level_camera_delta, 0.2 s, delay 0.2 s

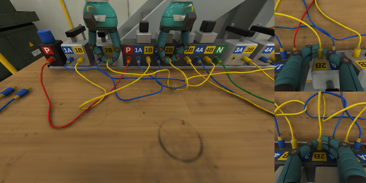R 111 148 331, 0 100 -1, -100 0 -9, 6, tips 0 -14 145, 12 9 146, -12 10 146. L -100 148 327, -1 100 -1, -100 -1 7, 6, tips 0 13 145, 12 -10 146, -12 -12 147. Base. Head 0 43. Camera 204, 0 68 73, 100 0 0

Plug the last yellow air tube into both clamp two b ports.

R500498520502500500494t500528484i500480490m500478489 L500498521502499499494t500473485i500521489m500523489 E500500
